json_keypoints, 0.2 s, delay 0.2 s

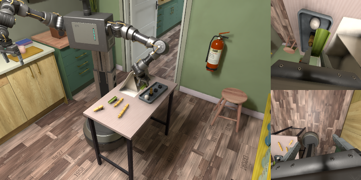R 577 -306 516, 0 0 -100, 0 -100 0, 110. L 89 497 150, -44 20 -88, -39 -92 -2, 29. Base. Camera 1464 804 1134, -77 -23 -60, -28 96 -1
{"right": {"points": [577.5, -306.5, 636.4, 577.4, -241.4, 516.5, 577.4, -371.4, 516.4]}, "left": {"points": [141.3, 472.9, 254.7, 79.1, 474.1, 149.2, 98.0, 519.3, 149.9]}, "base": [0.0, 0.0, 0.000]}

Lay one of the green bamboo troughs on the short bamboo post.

{"right": {"points": [577.6, -306.8, 636.5, 577.7, -241.8, 516.5, 577.6, -371.8, 516.5]}, "left": {"points": [107.4, 512.6, 242.5, 52.4, 526.5, 136.3, 60.1, 545.3, 136.7]}, "base": [-0.1, 0.0, 0.000]}
